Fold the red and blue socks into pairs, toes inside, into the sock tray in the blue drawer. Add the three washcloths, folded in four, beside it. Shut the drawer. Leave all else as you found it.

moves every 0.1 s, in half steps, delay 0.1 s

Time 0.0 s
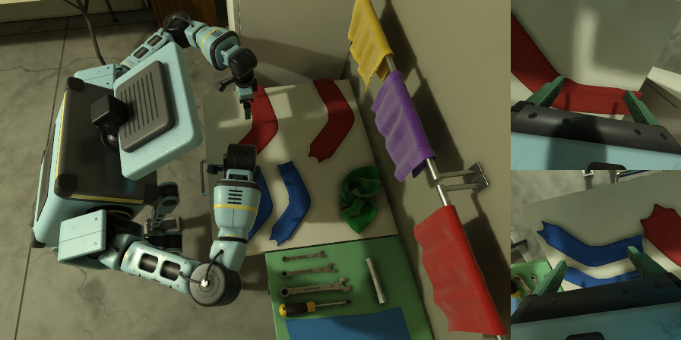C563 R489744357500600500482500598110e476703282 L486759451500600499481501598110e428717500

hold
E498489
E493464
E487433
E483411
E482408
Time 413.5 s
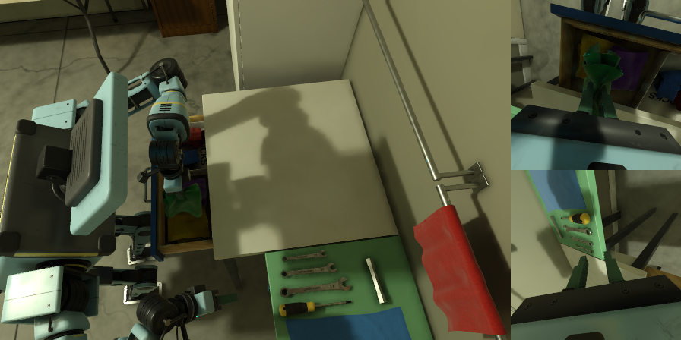C563 R483740278568570522431571487030e412720198 L438756357503598482486519597011e426714442

L498540498490500498500
L498532500488500498500
L497526504488500498500
L498522510486500499500
L497518514486500499500
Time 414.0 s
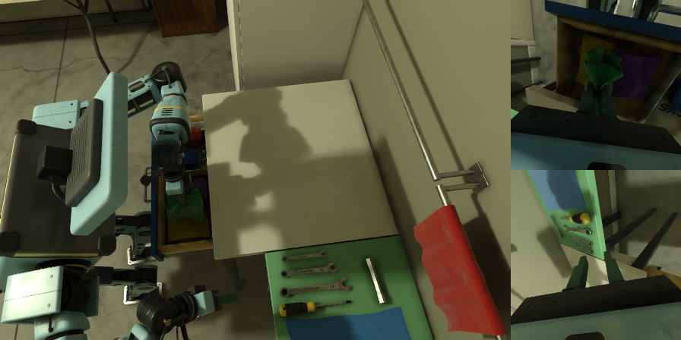C563 R483740278568570522431571487030e412720198 L437766357504596473486527595011e424723447

L497518518486500497500
L496518520488500498500
L496516522488500498500
L496516524490500498500
L494516523490500498500
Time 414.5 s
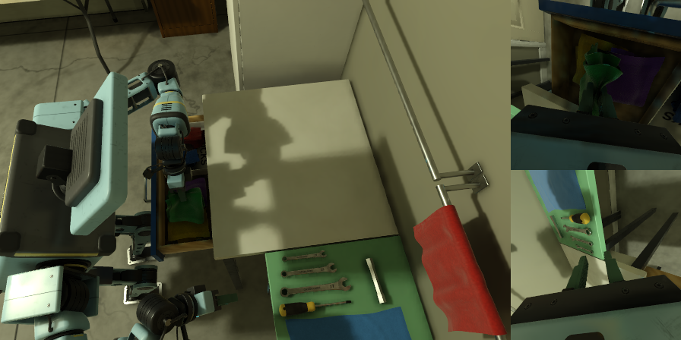C563 R483740278568570522431571487030e412720198 L436771361506593463487538592011e416729456

L496516524488500500500
L496516524488500500500
L496518524490500498500
L496518522490500498500
L494518521490500498500
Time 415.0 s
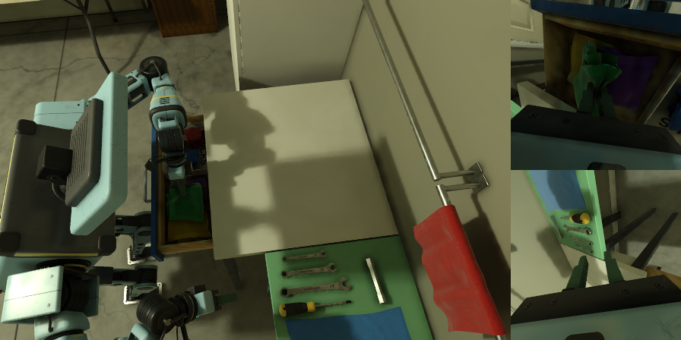C563 R483740278568570522431571487030e412720198 L435776368507589455487546588011e405734465

L494518521490500498500
L496518522490500500500
L496518522490500500500
L496516520490500498500
L496516520490500498500
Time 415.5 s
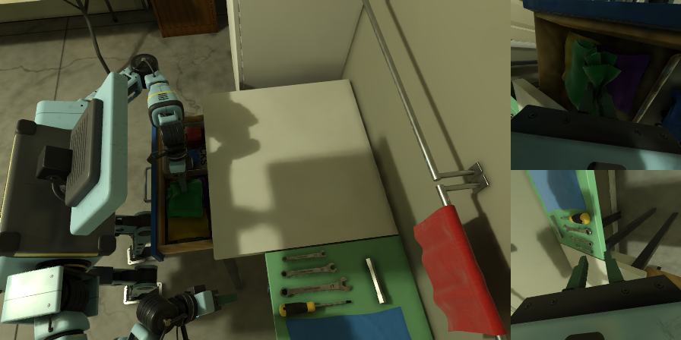C563 R483740278568570522431571487030e412720198 L434780373507585449487552584011e395738471

L496518520492500499500
L497518518492500499500
L497516518492500499500
L497518518492500499500
L497516516492500499500
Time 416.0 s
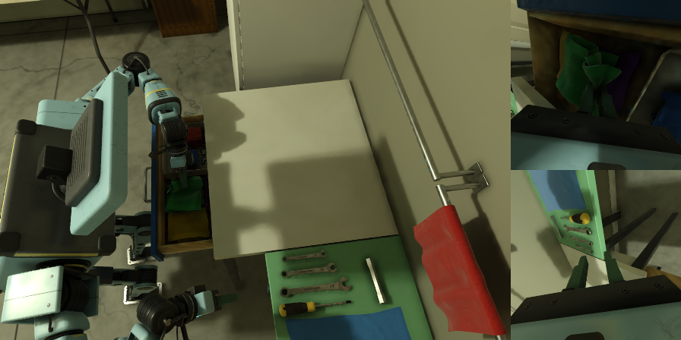C563 R483740278568570522431571487030e412720198 L433785379509581442488558580011e385739475

L496514511494500501500
L499508508496500501500
L499504504
hold
hold
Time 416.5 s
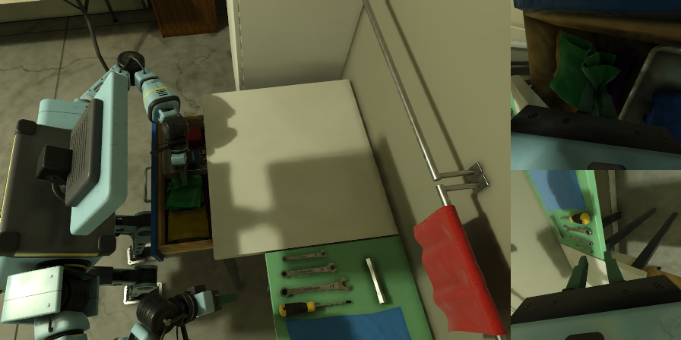C563 R483740278568570522431571487030e412720198 L433788382509579439488561578011e381740477

hold
hold
hold
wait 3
L500506502
L499510506500500500511
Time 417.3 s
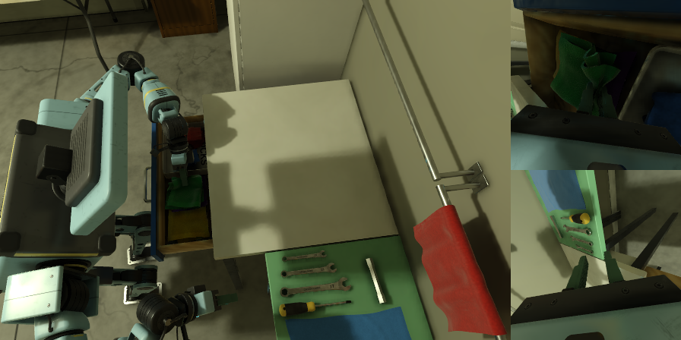C563 R483740278568570522431571487030e412720198 L432788382509579439488561578011e381740477

L499506508
L499502506498500500518
L499498504
L499496504
L499496504
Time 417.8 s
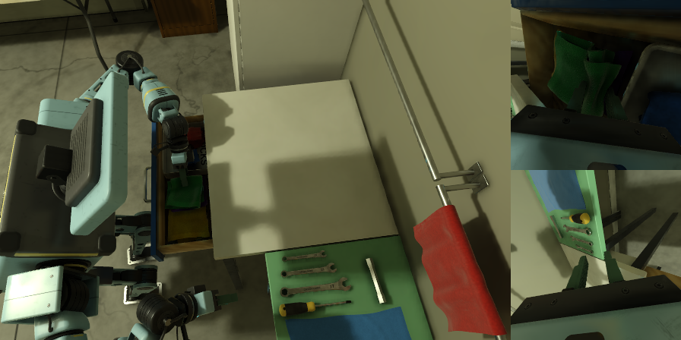C563 R483740278568570522431571487030e412720198 L432789384509578439488562578034e379740477

L500496502
L499494508
L497488516
L496482522
L496478524
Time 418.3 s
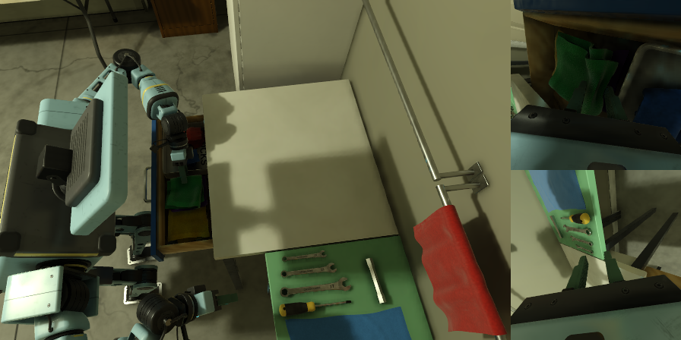C563 R483740278568570522431571487030e412720198 L432788386509579439488562578034e377739478

L495472526
L495466530
L495460530
L493454529
L495448526
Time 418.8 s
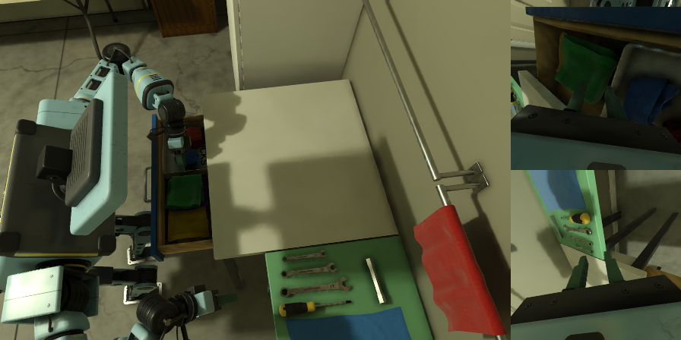C563 R483740278568570522431571487030e412720198 L430778394509578439489562578034e370734480

L496446524502500500500
L496450520
L497456516
L499474508
hold
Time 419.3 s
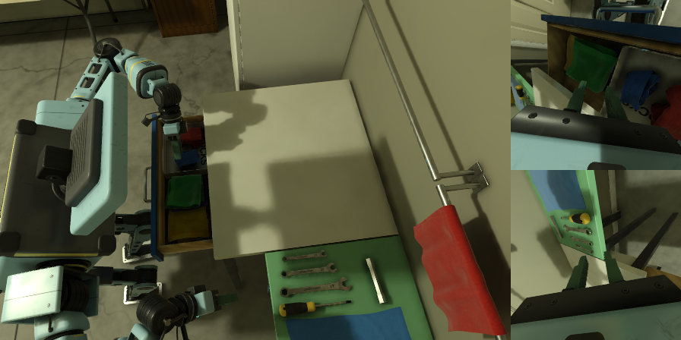C563 R483740278568570522431571487030e412720198 L429766399509579439489561578034e365729481

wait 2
L500500500 B496500500
B486500500
L498498500 B471500500
B457500500
B447500500
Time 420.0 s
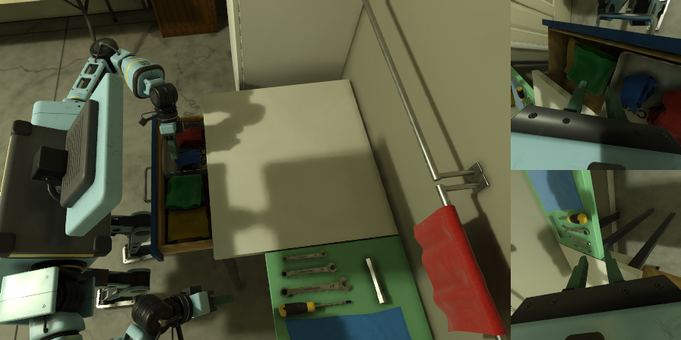C563 R480741277568570522431571487030e407720197 L426765398509579439488562578034e359729480

B442500500
B442500500
B448500500
B457500500
B470500500
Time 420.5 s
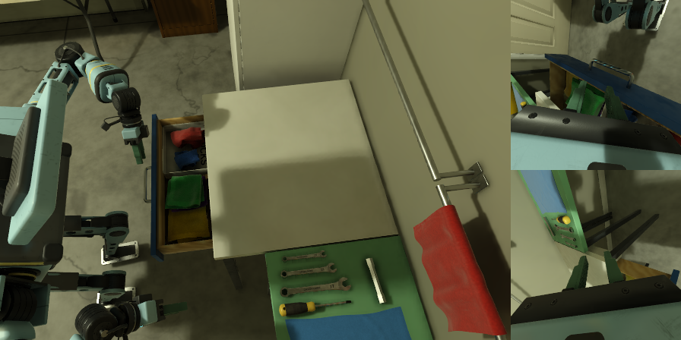C563 R448740271568570522431571487030e378720192 L394764393509579439489562578034e330729475

B485500500
hold
hold
hold
hold
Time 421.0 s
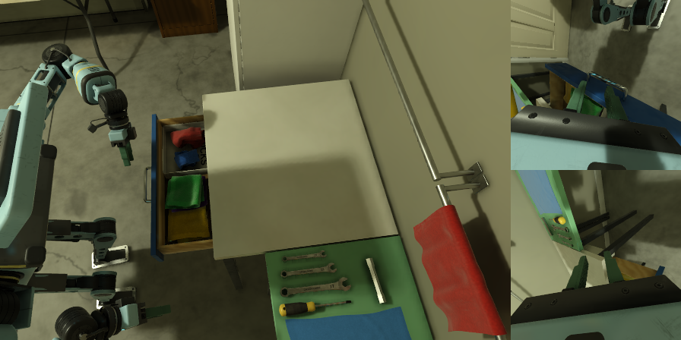C563 R440740270568570522431571487030e369720190 L386765391509579439489562578034e322729474

hold
hold
L503502496506500499476
L504506491514500499500
L505510485523498496500
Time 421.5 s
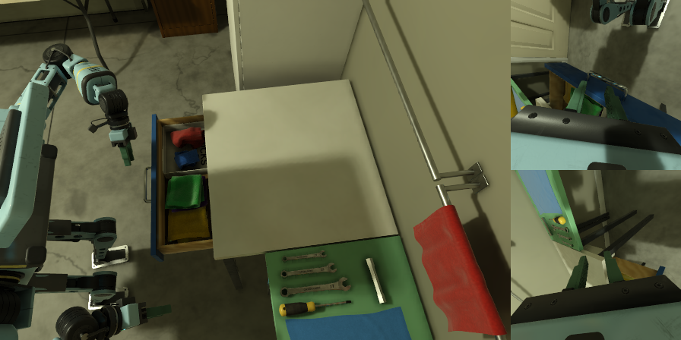C563 R440740270568570522431571487030e370720190 L387765391509580440489560579027e323729474

L507512483527498495500
L509514483529498495500
L511516484531498496500
L510516488531498496500
L510516490529498495490
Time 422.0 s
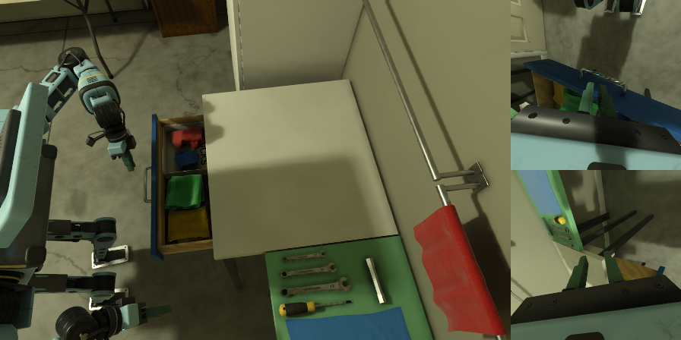C563 R440740270568570522431571487030e370720190 L389768387513592462489539591010e338730470

L510518492527498495500
L510520492525498494500
L510522492521498496500
L508522491517498497500
L509526494515496497500e534502480
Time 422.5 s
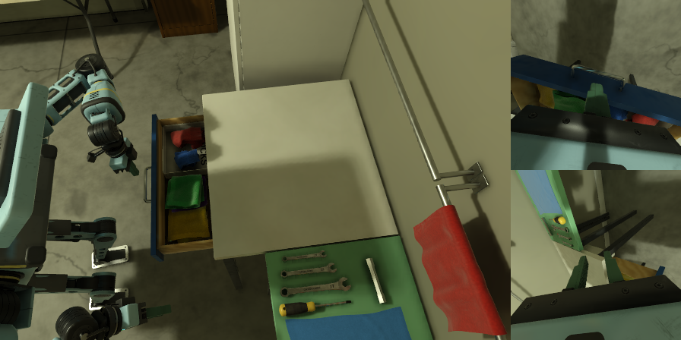C563 R440740270568570522431571487030e370720190 L391773384517597486489517598000e354731463

L509528496513496496500
L511530496514498499500
L511530498514498499500
L508526499511498498500
L504518499507498497500
